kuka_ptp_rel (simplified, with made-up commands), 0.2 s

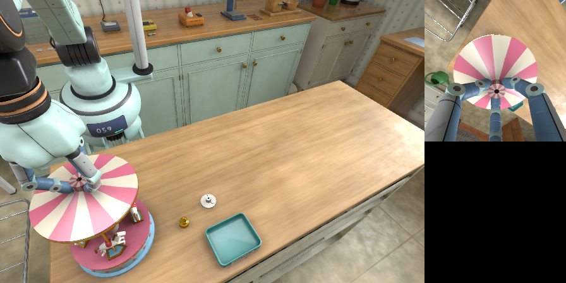R joints 4 26 62 2 82 -106, 559 -36 234, -1 1 -100, -20 98 2, 23, tips 0 -17 146, 17 11 146, -18 11 146. Torso joints 225. Base. Camera 842 59 548, -62 33 -71, 45 89 3

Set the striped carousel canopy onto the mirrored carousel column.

PTP_REL {A1 0.20, A2 0.23, A3 1.72, A4 0.52, A5 -1.87, A6 -0.33}
GRIP(7.8)
